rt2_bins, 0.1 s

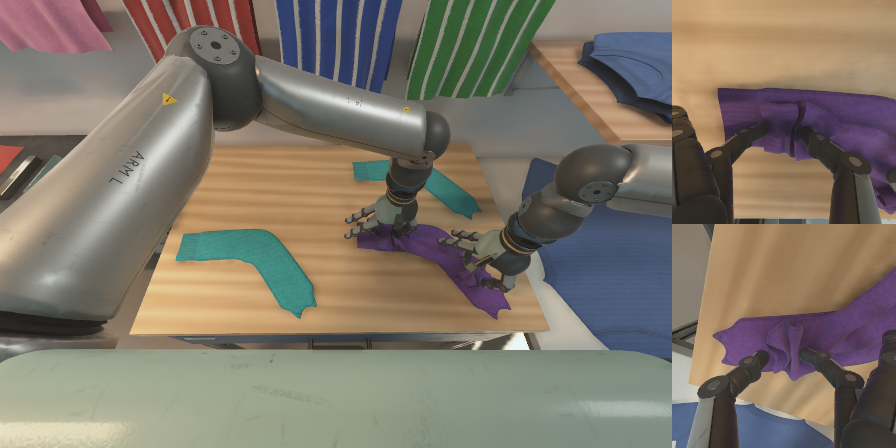R 341 -325 840, 0 -1 -100, 86 50 -1, 34, tips 0 -26 145, 23 102 129, 0 25 147, -23 102 130. L 456 -135 827, 0 0 -100, -7 -100 0, 35, tips 0 27 145, 23 -103 129, 0 -26 147, -23 -102 129. Base. Head 0 57. Camera 124 -3 1389, 54 0 -84, 0 -100 0

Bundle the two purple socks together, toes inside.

0 127 127 128 128 128 128 176 128 128 128 128 128 128 128 129 128 128 128 128 128 129 128 128 128 128 173 128 128 128 128 128 128 128 127 128 128 128 128 128 128 128 128 128
